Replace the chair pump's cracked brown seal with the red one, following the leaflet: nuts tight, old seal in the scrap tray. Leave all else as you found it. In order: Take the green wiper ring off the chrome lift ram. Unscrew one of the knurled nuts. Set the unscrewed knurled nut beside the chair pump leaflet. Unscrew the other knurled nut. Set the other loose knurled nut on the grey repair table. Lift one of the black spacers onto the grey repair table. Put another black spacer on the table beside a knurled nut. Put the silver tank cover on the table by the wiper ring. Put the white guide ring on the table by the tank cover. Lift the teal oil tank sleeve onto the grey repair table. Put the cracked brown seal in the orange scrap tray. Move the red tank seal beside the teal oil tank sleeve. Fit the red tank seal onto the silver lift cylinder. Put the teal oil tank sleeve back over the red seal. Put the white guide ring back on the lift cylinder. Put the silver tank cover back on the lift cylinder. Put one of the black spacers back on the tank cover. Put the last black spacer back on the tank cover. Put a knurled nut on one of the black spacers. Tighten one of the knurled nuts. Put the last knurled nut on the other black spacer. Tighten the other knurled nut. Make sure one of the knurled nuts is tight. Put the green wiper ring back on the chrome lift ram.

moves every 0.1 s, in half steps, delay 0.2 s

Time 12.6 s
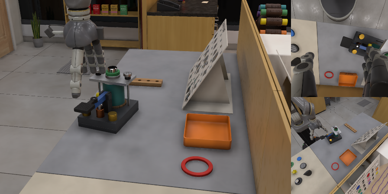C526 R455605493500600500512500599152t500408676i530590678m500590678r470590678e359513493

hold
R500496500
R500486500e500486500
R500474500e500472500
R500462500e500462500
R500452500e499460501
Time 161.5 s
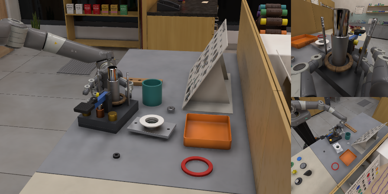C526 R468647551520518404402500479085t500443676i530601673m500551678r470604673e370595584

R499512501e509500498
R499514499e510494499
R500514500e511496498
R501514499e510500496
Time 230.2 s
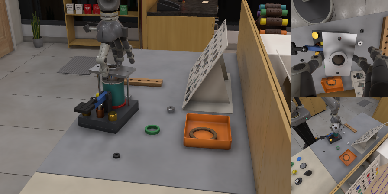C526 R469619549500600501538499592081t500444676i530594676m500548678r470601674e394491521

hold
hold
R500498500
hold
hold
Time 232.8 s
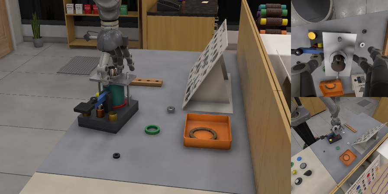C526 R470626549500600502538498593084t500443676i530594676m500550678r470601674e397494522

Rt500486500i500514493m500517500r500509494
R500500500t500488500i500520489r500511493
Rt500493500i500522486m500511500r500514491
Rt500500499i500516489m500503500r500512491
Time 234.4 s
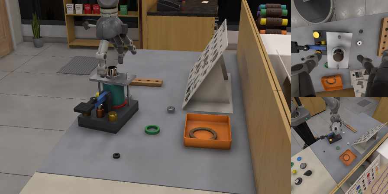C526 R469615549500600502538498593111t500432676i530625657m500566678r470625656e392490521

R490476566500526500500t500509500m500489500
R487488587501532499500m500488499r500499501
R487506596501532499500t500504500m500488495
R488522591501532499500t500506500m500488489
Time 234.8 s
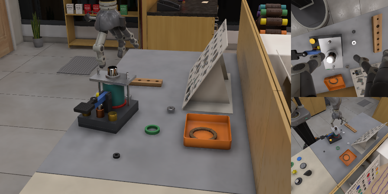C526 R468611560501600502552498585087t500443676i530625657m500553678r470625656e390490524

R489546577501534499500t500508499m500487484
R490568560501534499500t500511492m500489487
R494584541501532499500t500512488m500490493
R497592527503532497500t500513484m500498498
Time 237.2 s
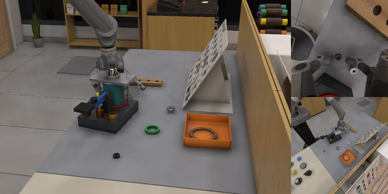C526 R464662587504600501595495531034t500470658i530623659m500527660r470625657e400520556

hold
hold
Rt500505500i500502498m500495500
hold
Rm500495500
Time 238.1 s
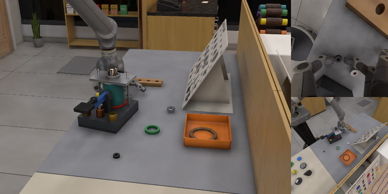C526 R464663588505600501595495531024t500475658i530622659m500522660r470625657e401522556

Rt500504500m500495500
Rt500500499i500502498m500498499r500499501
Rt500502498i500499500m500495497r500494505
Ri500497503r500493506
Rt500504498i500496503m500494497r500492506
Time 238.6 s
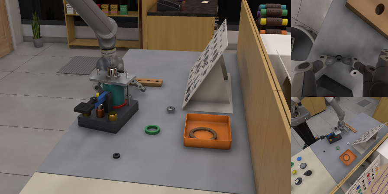C526 R464663588505600501595495531016t500477659i530622659m500517661r470625657e401521556

Ri500497502r500492506
Ri500497502r500492506
R499498499i500494504r500493505
R499494499i500494504r500493505
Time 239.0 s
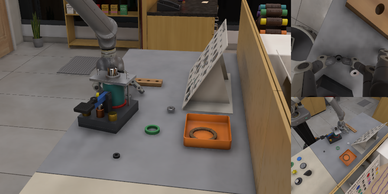C526 R464663588505600501595495531015t500478658i530616664m500516660r470616664e401521556

R500492500i500493504r500494503
R500488500t500504499i500493504m500494498r500494503
R500486500t500505498i500492505r500494503
R500484500i500492505r500492504
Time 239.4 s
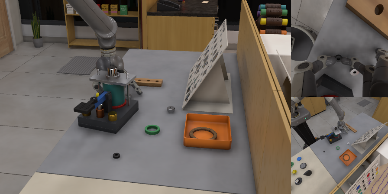C526 R464662587505600501595495531013t500478658i530609668m500515659r470607670e400521556

R500482500t500505498i500492504m500493497r500493504
R500484500
Ri500496502r500497502
hold
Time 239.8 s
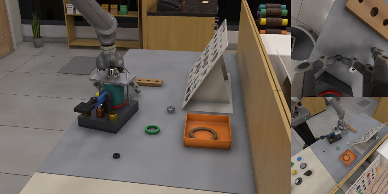C526 R464658587505600502595495531013t500479658i530600674m500515660r470598674e399518555

hold
R497480494500492500500i500498501r500499500
R496458487500482500500
R497436481500474500500
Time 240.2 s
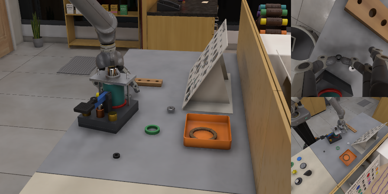C526 R464657587505600501595495531013t500479658i530596676m500515660r470596676e399518555

R493424477500470500500
R494416476500468500500
R493414474500466500500
R493416474499466501500
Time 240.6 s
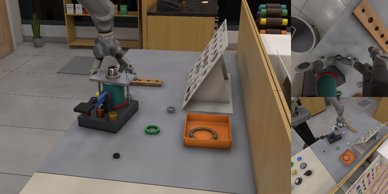C526 R463642583505600503586494550013t500479658i530595676m500515660r470595676e396508548

R494418473499466501500
R492422467499466501500e471458456
R488428454499468501500e470458455
R485442441499468501500e473462449
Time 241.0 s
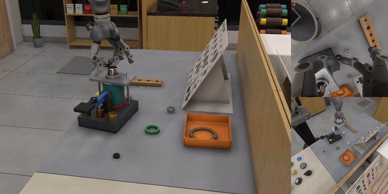C526 R462623577505600504570494571013t500479658i530595676m500515660r470595676e391496537

R484460431499468501500
R482480433499472501500
R485492441499476501500
R488498454499482501500
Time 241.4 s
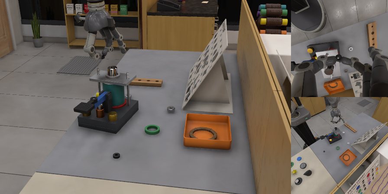C526 R458612564504600505550494586013t500479658i530595676m500515660r470595676e384487525

R492500467499488501500
R497500484499494501500
R499500496
R500500500
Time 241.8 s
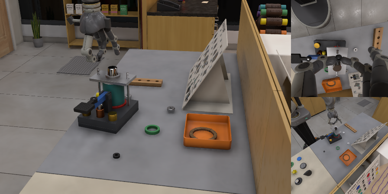C526 R456612555503600505539494592013t500479658i530595676m500515660r470595676e382484518

hold
hold
R501516499
R501532499
R500540497
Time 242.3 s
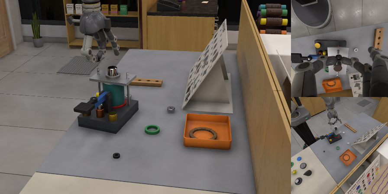C526 R456612554502600504539495592013t500479658i530595676m500515660r470595676e382484518

R500540497
R499536499
R500528500
R501520499
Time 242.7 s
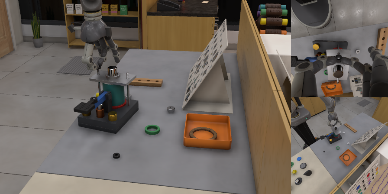C526 R456620554502600504538495592013t500479658i530595676m500515660r470595676e386486520

R500514500
hold
hold
R499502499
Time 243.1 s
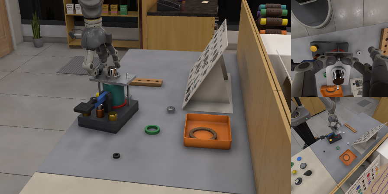C526 R456625554502600504539495592013t500479658i530595676m500515660r470595676e389488522

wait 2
Rt500503499m500494497
Rt500501500m500498499
Rt500499500m500501500
Rt500498500m500502500
Rt500496500m500504500
Rt500495500m500505500
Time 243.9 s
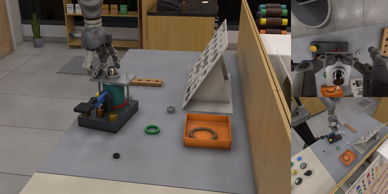C526 R456625554502600504539495592013t500479658i530595676m500515660r470595676e389488522

Rt500491500i500514492m500511500r500514492
Rt500494500i500520488r500517491
Ri500520487r500517490
Rt500499500i500515490r500514490
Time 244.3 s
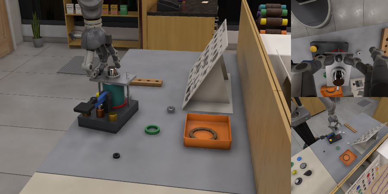C526 R456625554502600504539495592028t500472658i530602673m500524660r470602672e389488522

Ri500510493r500513490
Ri500507495
R500496500i500503497r500506496
R500484500i500502498
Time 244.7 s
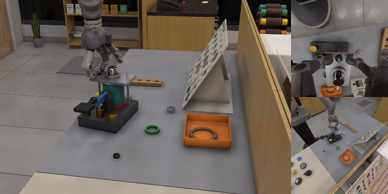C526 R456625554502600504539495592034t500470658i530622660m500528660r470621660e389488522

R502468496i500503497
R505452485i500504496
R509444468r500501499
R514458441i500504496
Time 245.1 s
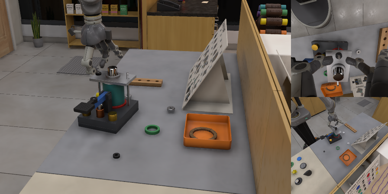C526 R456620553502600504538495592034t500470658i530622660m500528660r470624658e387487521

R520480417i500505496
R525496408r500502498
R526500406i500503497e508498476
R525500408e510500478
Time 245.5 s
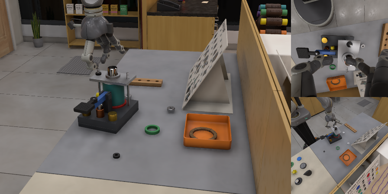C526 R460613539503600505538495592034t500470658i530624658m500528660r470623658e383483514

R523502409e513502475
R523510409e520506474
R523520412e527510476
R521534416500498500500i500499501e535516479
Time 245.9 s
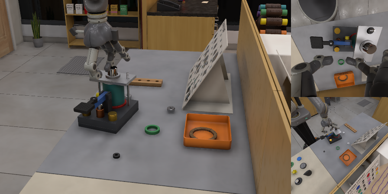C526 R465613518502600505538495592035t500470658i530625656m500528660r470623659e386483508

R520548420
R519560429
R516566437
R516570440
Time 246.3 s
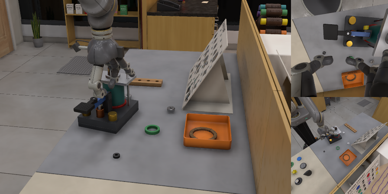C526 R470622500502600505538495593034t500470658i530625657m500528660r470623659e394487502

R516572440
R514570441
R513568445
R511560455
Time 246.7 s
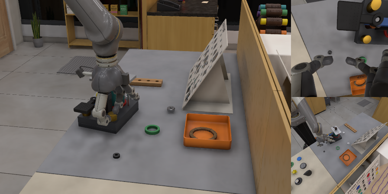C526 R474638486501600505538495593034t500470658i530624657m500528660r470623659e406495496

R510552464
R507542475
R504530486
R500514494
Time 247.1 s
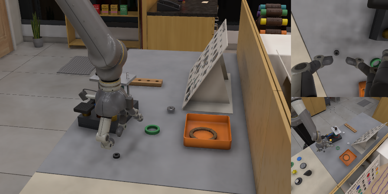C526 R476651477501600505538495592035t500470658i530624657m500528660r470623659e415504490

R499504499
hold
hold
hold
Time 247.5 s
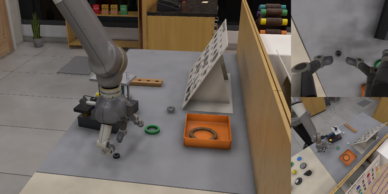C526 R476654476502600505538495592035t500470658i530624657m500528660r470623659e417506488

R500514500
R500530500
R500534500
R503528500
R500522500
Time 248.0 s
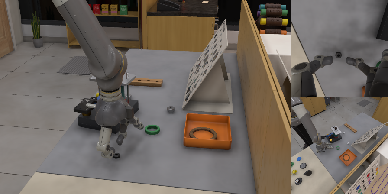C526 R476657476502600505538495592035t500470658i530624657m500528660r470623659e419508487

R500516500
hold
hold
hold
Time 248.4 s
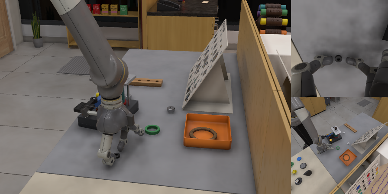C526 R477663476502600505538495593035t500470658i530624657m500528660r470623659e421512487

Rt500504500m500495499r500502498
Rt500505500
Rm500495500
Rt500503500m500495500
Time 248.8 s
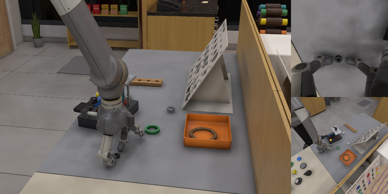C526 R477663476502600505538495593031t500472658i530624657m500526660r470622659e422512487

Rt500503500m500495500
Rt500503500m500495500
Rt500503500m500495500
Rt500504500m500495500
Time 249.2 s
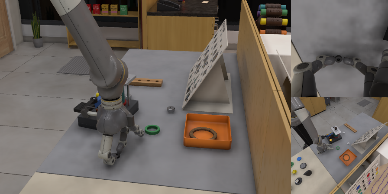C526 R477663476502600505538495593021t500476658i530624657m500519660r470622659e422512487

Rt500504500m500495500
Rt500500499m500498499r500502498
Rt500502498i500495504m500496497r500499500
Ri500493506r500497503
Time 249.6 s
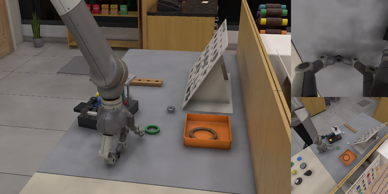C526 R477663476502600505538495592015t500478659i530624657m500516661r470622659e421512487

Rt500504498i500492506m500495498r500496503
Ri500492506r500498502
Ri500492506r500497502
Rt500503499i500492505r500496503
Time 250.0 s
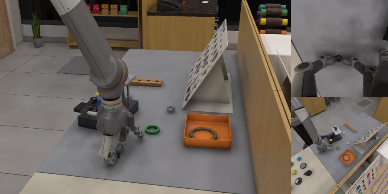C526 R477663476502600505538495593014t500478658i530617663m500515659r470617664e421512487

hold
Ri500495503r500496503
R500500500
R500498500
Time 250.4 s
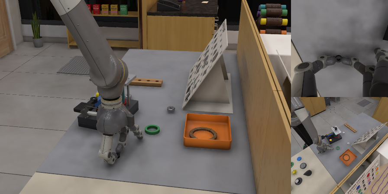C526 R477663476502600505538495593014t500478658i530608669m500515659r470613667e421512487

R499494499
R499490499
R500486500t500504498i500496502m500494497r500498501
R500484500t500505498i500494503m500493497r500497502
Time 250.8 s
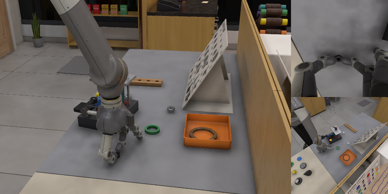C526 R477662476502600505538495592013t500478658i530606670m500515660r470611668e421511486

R500484500i500492504r500495503
R500484500i500493503r500495503e495492510
R500490500
Ri500497502r500496502
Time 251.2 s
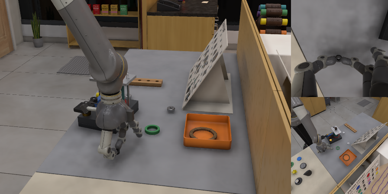C526 R477658476502600505538495592013t500479658i530599674m500515660r470607671e419509487

hold
Rr500496502
R500496503r500496502
R501480513
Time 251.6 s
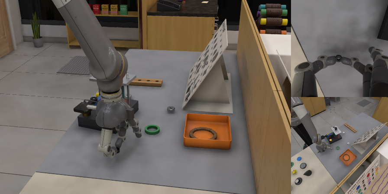C526 R477657476502600505538495593013t500479658i530596676m500515660r470602673e419508488

R502462523i500499500r500497501
R504440534
R505426544r500497501
R506418548
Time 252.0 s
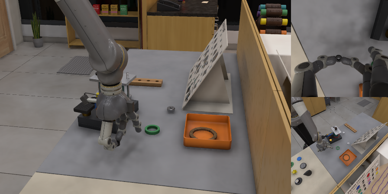C526 R477651479502600505538495592013t500479658i530594676m500515660r470598675e417506490

R505418550
R506418548
R506418548
R506422554
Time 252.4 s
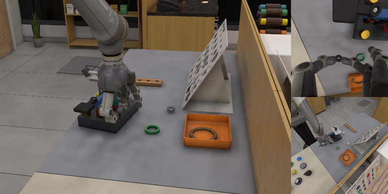C526 R478633490503600505538495593013t500479658i530594676m500515660r470596676e407496497

R507428561
R509442573e478488533
R510458583
R511476590
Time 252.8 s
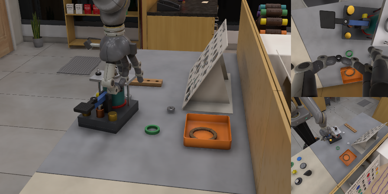C526 R479616503503600505538495592013t500479658i530594676m500515660r470596676e398489502

R511490593
R511498593
R509500591
R507502580
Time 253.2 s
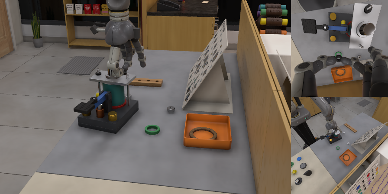C526 R482611523502600505538495592013t500479658i530594676m500515660r470596676e397489509

R508500566
R506500548
R502500536
R502500517
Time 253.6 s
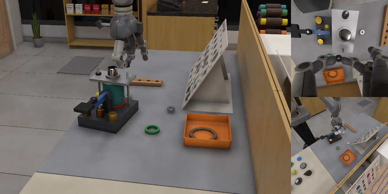C526 R483612540502600504538495592013t500479658i530594676m500515660r470596676e399492516

R501498504
hold
R499500499
hold
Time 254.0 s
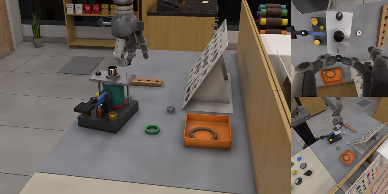C526 R484612543502600505538495592013t500479658i530594676m500515660r470596676e399493518

hold
hold
R499514499
R499530499
R499540501e514516512
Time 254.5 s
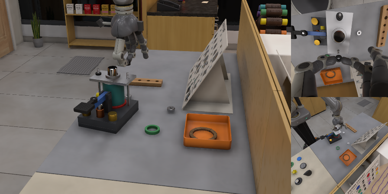C526 R484612543502600505538495593013t500479658i530594676m500515660r470596676e399493518

R499542501e514516512
R497536500e514514506
R500530497e512510505
R501522499
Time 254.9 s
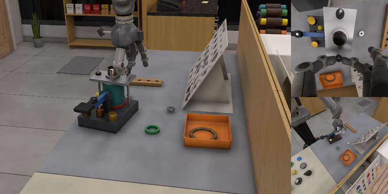C526 R483621543502600505538495593013t500479658i530594676m500515660r470596676e402496520

R500514500
hold
hold
R500502500t500503498m500495497
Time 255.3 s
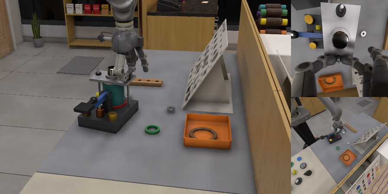C526 R483625543502600505538495593013t500479658i530594676m500515660r470596676e404498521

Rt500501499m500498499
Rt500499500m500501500
Rt500498500m500502500
Rt500496500m500504500
Rt500495500m500505500
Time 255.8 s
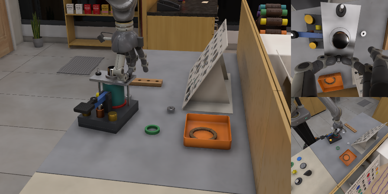C526 R483625543502600505538495592013t500478658i530594676m500515660r470596676e404498521

Rt500492500i500514493m500511500r500514492
Rt500495500i500520489r500517491
Ri500520488r500516490
Ri500516489r500515490
